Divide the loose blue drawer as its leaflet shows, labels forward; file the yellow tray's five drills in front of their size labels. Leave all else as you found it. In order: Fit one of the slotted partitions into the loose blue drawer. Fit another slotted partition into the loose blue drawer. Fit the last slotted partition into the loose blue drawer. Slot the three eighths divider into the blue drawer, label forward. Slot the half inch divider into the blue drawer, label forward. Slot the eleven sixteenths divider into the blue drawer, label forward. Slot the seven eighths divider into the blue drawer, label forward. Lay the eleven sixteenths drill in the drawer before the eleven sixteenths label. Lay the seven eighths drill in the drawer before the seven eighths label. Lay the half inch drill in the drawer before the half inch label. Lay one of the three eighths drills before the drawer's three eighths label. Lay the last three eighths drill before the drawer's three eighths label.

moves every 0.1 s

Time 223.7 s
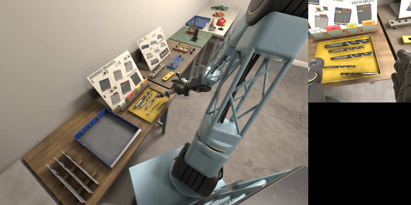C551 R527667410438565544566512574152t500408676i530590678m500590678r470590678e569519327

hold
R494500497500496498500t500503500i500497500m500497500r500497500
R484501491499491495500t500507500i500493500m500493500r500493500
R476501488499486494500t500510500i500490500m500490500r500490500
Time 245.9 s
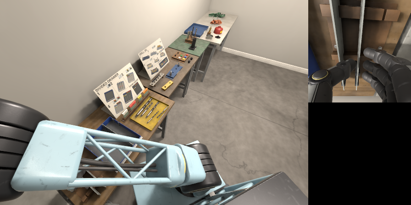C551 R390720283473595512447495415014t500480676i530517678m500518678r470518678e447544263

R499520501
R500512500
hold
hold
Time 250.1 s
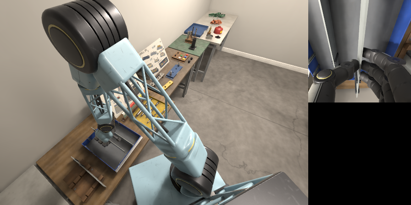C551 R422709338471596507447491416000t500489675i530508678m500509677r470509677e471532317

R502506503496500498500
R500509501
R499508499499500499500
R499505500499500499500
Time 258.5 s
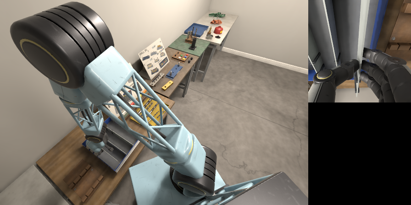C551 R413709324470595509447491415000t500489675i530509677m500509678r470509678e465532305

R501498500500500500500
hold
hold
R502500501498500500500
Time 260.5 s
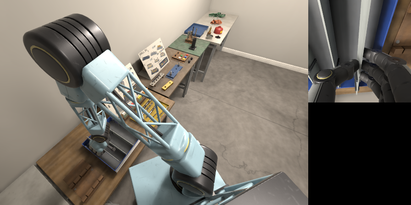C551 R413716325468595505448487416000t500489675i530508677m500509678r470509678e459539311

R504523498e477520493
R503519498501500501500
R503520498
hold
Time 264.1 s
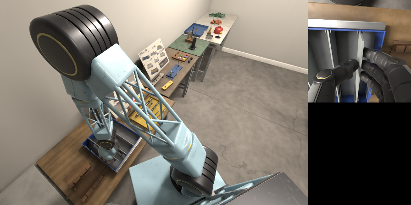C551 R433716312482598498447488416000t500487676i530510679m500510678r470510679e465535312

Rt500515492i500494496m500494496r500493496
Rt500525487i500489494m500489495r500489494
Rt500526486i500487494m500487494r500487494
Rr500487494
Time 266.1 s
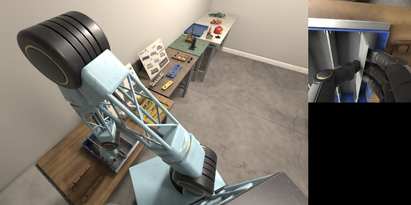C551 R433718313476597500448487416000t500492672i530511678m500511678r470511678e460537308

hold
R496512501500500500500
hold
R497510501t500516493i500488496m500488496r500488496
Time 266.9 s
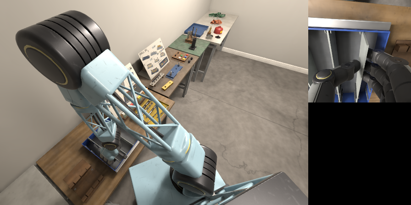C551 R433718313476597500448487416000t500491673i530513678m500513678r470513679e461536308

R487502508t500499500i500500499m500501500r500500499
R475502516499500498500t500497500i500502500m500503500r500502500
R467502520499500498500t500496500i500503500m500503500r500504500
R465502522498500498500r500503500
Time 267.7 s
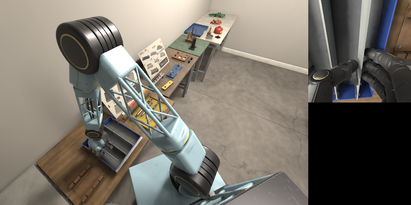C551 R413720326482598497447487416009t500485674i530517678m500517678r470517678e464543328

Rt500496502
hold
Rt500498501
hold
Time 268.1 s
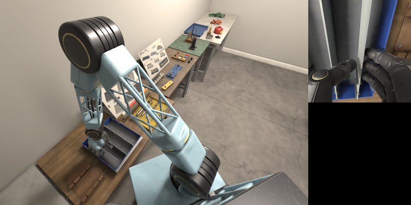C551 R413720326481598497447487416012t500481675i530517678m500517678r470517678e464543329

Rt500502501i500496500m500497500r500496500
R499500499t500504500i500495500m500495500r500494500
Rt500505500i500495500
Rt500505500i500495500m500495500r500494500
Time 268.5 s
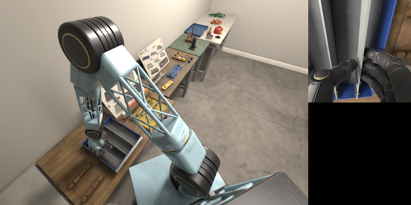C551 R412720326481598497447487416006t500484676i530513678m500513678r470513678e464543328

Rt500505500i500495500m500495500r500494500
Rt500505500i500495500m500495500
R501499499501500501500t500504498i500498499m500498499r500497498
R502496499501500503500t500514494i500493497m500494497r500492496
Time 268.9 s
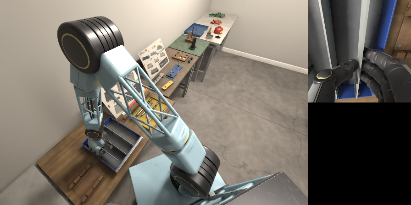C551 R412720325480598497447487416000t500487676i530510679m500510679r470510679e464543327

R503493499502500504500t500523487i500488494m500489494r500487493
R503491500503500505500t500526485i500487494m500488494r500485493
R502491499503500504500t500526486i500486494m500487494r500484493
R501492499502500503500
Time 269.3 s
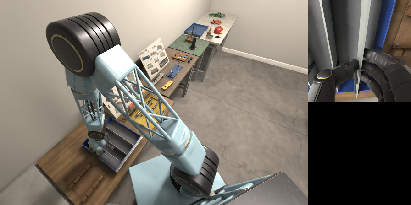C551 R413717325474597500448487416000t500489675i530509678m500509677r470509678e464539321

R501494500501500502500
R501497501501500501500
R500499500
hold
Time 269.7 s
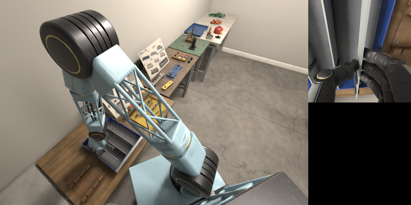C551 R413715325472596502448487415000t500489675i530509678m500509677r470509678e464538318

hold
R500500500501500501500
R500500500502500501500
R501502499502500501500
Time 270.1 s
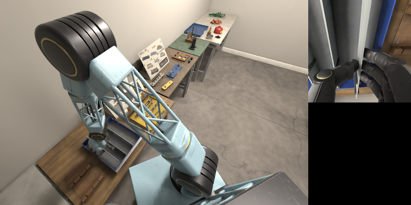C551 R413715325471596503449487415000t500489675i530509678m500509677r470508678e462538315

R501504499502500502500
R501506500
R501506500
R501504500
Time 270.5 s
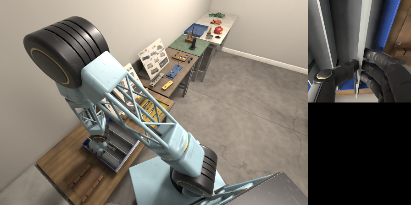C551 R413718325470595505449488415000t500489675i530509678m500509677r470508678e459540312

hold
hold
hold
R501508500
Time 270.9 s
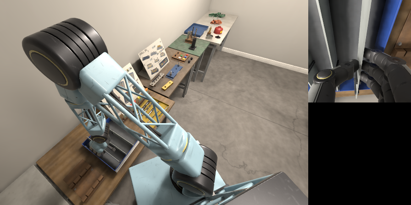C551 R413718325470595505449488415000t500489675i530509678m500509677r470508678e458540312

R501517500
R501518499
R502512499
R502505500
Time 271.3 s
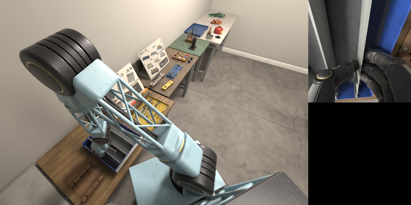C551 R413725325470595505449488415000t500489675i530509678m500509677r470509678e452546312

hold
R501500499
hold
Rt500519490i500490495m500491496r500488495
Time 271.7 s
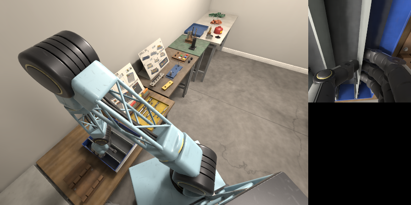C551 R413726325470595505449488415000t500489675i530509678m500509677r470508678e452546311

Rt500507497i500496499m500497499r500496499
Rt500499500i500501500m500501500r500501500
hold
Ri500501500m500501500r500501500
Rt500500499r500501500
Rt500498500i500503500m500503500r500503500
Rt500494500i500508500m500506500r500508500
Rt500492500i500507500m500506500r500507500
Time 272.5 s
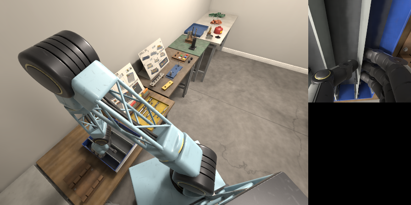C551 R413725325470595505449488415005t500484676i530513678m500513678r470513678e452546312

Rt500495500
Rt500498500r500501500
hold
Rt500501500
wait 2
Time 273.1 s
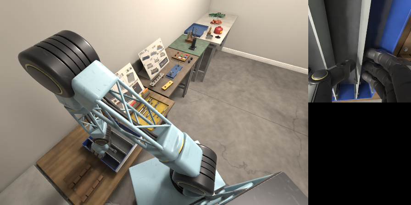C551 R413725325470595505449488415013t500480676i530518678m500517678r470517679e452546312

R500482500t500497500i500503499m500504500r500504499
R501464501t500493500i500507499m500508500r500507499
R504454505500501500500t500490500i500509500m500510500r500510500
R506455512499503500500
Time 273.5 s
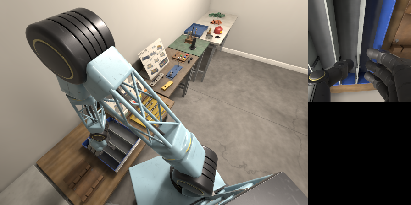C551 R414710326470595505448488416028t500474676i530525678m500525678r470525678e463536312

R511470526497510499500
R519488540496516498500
R522498547496518498500
R523500548496519498500
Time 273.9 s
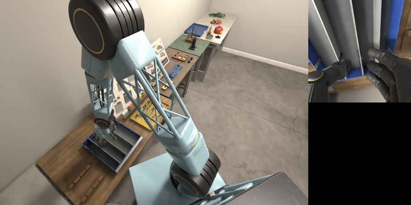C551 R422705344473596507429485431034t500470676i530527678m500527678r470527678e479530324

R524500548496519498500
R524500549497519498500
R523500549497519498500
R523499548497519498500
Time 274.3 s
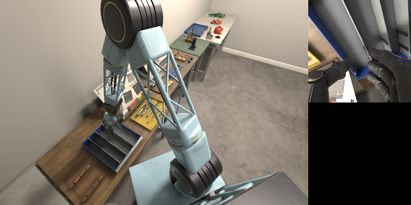C551 R431705362478597509414485452034t500470676i530527678m500527678r470527678e489532338

R524499548497519498500
R524500548496519498500
R523500548497518498500
R523500549497518498500
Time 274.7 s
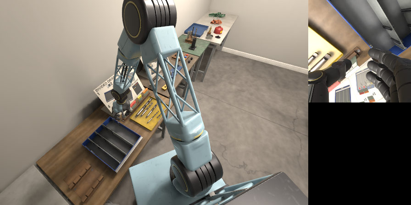C551 R443705386484598509403486482034t500470676i530527678m500527678r470527678e499535348

R523500548497519498500
R523500548497519498500
R523499548497519498500
R524500548497519498500
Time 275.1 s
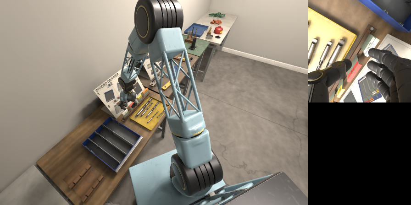C551 R452705405489599507401488508034t500470676i530527678m500527678r470527678e505539356

R524500549497519498500
R523500549497519498500
R523501548497518497500
R523503546497518497500
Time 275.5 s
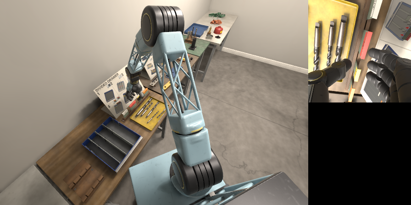C551 R463705429495600504409493540034t500470676i530527678m500527678r470527678e509546364

R519506540498516498500
R515509531498513499500
R509507517499507499500
hold
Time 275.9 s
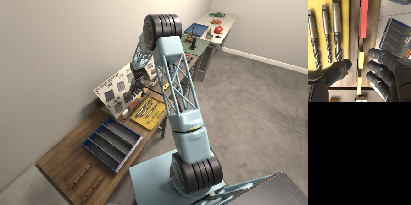C551 R469708440497600501416496554034t500470676i530527678m500527678r470527678e509554371

R500500499501500500500
hold
R500501501
R499507503
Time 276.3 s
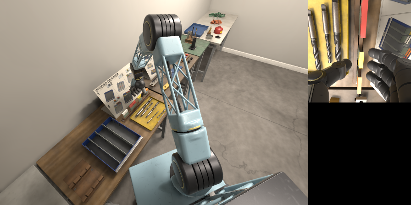C551 R469708440497600502416496554034t500470676i530527678m500527678r470527678e509554371

R498515505501501501500
R498519505
R500519502
R502517499
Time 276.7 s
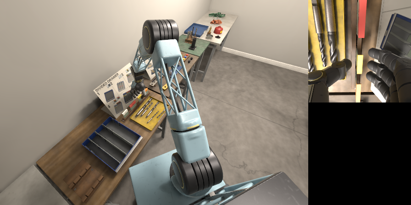C551 R468717441496600503416495555034t500470676i530527678m500527678r470527678e508559374

R503514498
R503509498
hold
hold
hold
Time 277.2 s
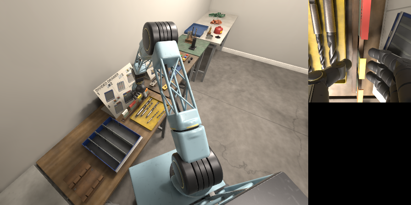C551 R469720441496600503416495555034t500470676i530527678m500527678r470527678e508561376

Rt500510500m500492501
Rt500516500m500488498
Rt500516499m500487497
Rt500515498m500486496
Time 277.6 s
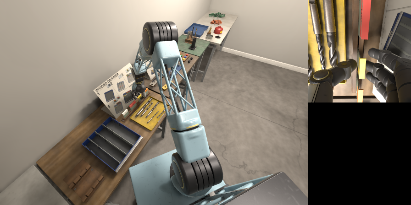C551 R469720441496600503416495555009t500484676i530527678m500516676r470527678e508561376

Rm500488497
Rm500489497
Rt500506498m500488496
Rt500509497m500487495
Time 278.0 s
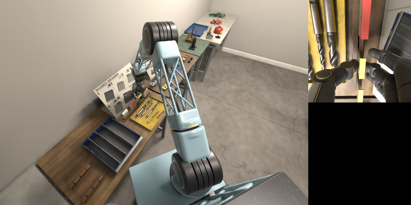C551 R469720441496600503416495555000t500488675i530527678m500509675r470527678e508561376

Rt500513495m500486493
Rt500515494m500486493
Rt500517493
Rt500518492
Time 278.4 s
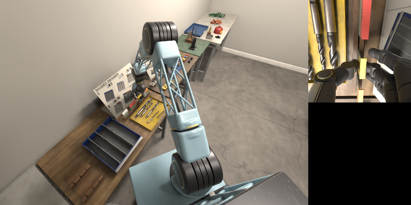C551 R469720441496600503416495555000t500490675i530527678m500510675r470527678e508561376

R500497501
R500486501501500501500
R499472500502500501500
R499458498504500503500
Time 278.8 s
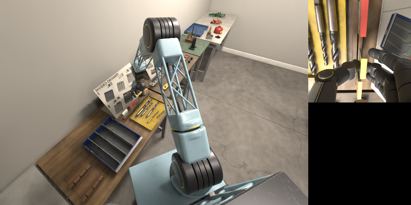C551 R469712441495600505416493554000t500492675i530527678m500511676r470527678e509557373

R498452494506500505500
R492457482508500507500
R482470468509500507500
R475485458509500507500
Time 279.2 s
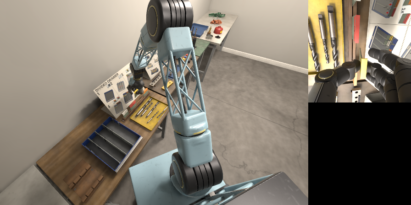C551 R464696432485597518418478553000t500492675i530527678m500511676r470527678e513540360

R472496454508500506500
R473500453507500505500
R471501453507499506500
R471501453507499506500
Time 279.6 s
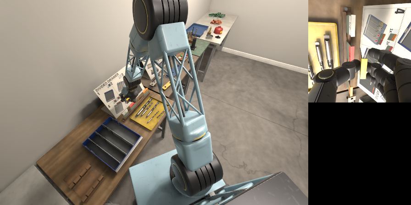C551 R453695414477593527420466550000t500492675i530527678m500511676r470527678e506532348

R472501452506500505500
R472500453504500505500
R472501453502500504500e480495477
R473500455499499503500e483496480
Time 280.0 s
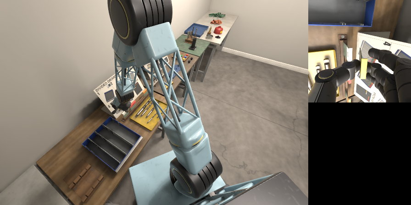C551 R439695391470589534423456547000t500492675i530527678m500511676r470527678e494529335

R472500454497499503500e485496481
R471500453497499503500e486497482
R472500454497499502500
R472500454493499499500
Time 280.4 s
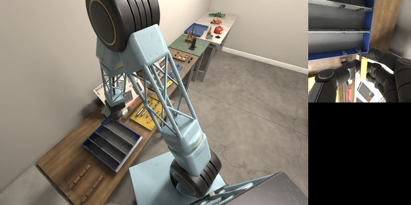C551 R428696373467589530424456548000t500492675i530527678m500511676r470527678e487527326

R470500455489498495500
R470499456488498493500
R471499455488499492500
R471499455488499492500
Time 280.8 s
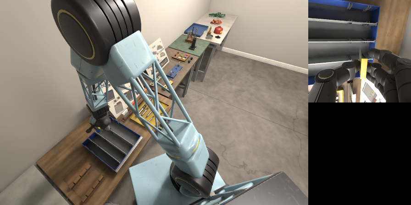C551 R414696350476596512419474553000t500492675i530527678m500511676r470527678e477527315

R471500456488499492500
R471502457487499492500
R473506459487499492500
R480516471488499493500
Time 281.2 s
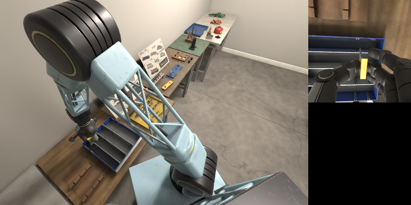C551 R402698331488599494417494555000t500492675i530527678m500511676r470527678e468531309

R489524485490499494500
R496518496493499497500
hold
R501499500
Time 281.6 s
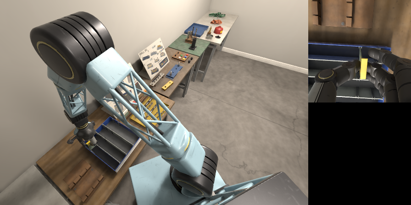C551 R400704329493599486416502554000t500492675i530527678m500511676r470527678e461538314

hold
hold
hold
hold
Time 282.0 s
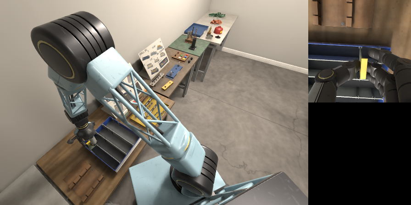C551 R400704329492599486416501554000t500492675i530527678m500511676r470527678e462538315

R501500501
hold
hold
R500499500
hold
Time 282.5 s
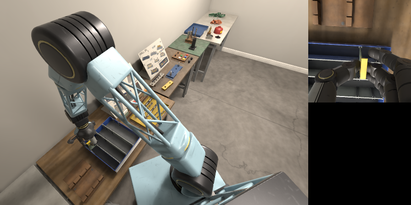C551 R400704329492599486416501554000t500492675i530527678m500511676r470527678e462538315

R501500500502501502500
R502501498504502504500
R502501497503501504500
hold
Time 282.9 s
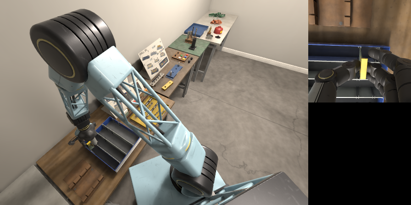C551 R400704328488599489417496555000t500492675i530527678m500511676r470527678e463537314

R501500501501500501500
hold
R500499499500500500500
R500501499
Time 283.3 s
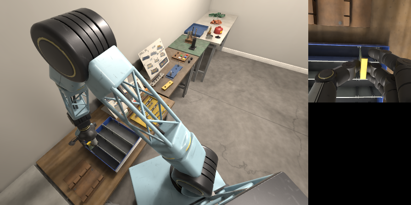C551 R401704329487599490417494555000t500492675i530527678m500511676r470527678e463536314

R499503499
R499505498
R500507499
R501506501
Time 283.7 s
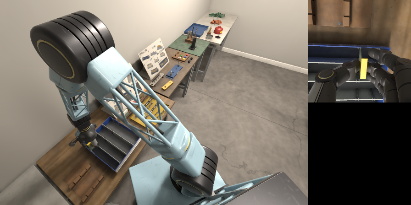C551 R400707328487599490417495555000t500492675i530527678m500511676r470527678e462538314

R503503503
R502502502502500499500
R499504497506500496500e487502477
R496506494509500494500
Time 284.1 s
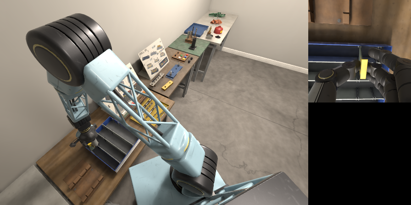C551 R401708328488599492417495555000t500492675i530527678m500511676r470527678e459539311

R496507494509500495500
R497508495507500496500
R498511497
R498514498
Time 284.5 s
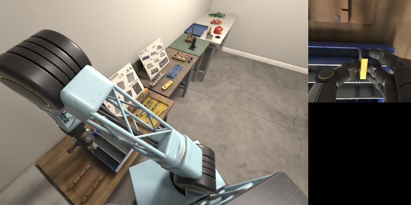C551 R399712326495600503416495555000t500492675i530527678m500511676r470527678e451542299

R500516500501500500500
R500514500
R500509500
R500504500
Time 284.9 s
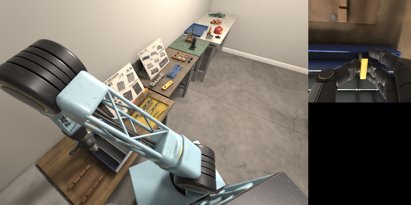C551 R399718326496600503416495555000t500492675i530527678m500511676r470527678e448546300

hold
Rt500499499m500486494
R500501500t500499498m500485493
Rt500499497
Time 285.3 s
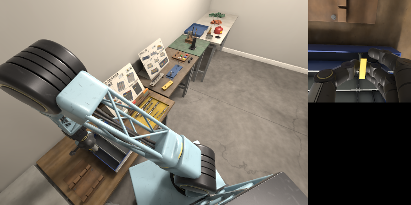C551 R399718326495600504416494555000t500489675i530527678m500510675r470527678e448546300

Rt500487499m500507499
Rt500487499m500507499
Rt500485501m500507499
Rt500489501m500507498
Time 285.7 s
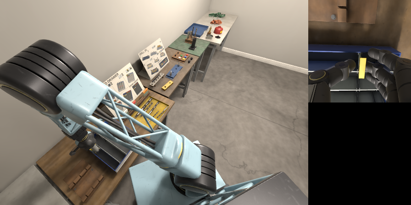C551 R399718326495600504416494555015t500477674i530526678m500515674r470527678e448546300

Rt500496502m500507498
Rt500500501m500508499
Rt500502501m500511501
Rm500514503
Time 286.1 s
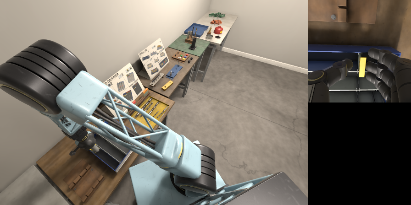C551 R399718326495600504416494555026t500473675i530526678m500523672r470527678e448546300

Rm500507503
Rm500501502
Rm500496500
Rm500497500
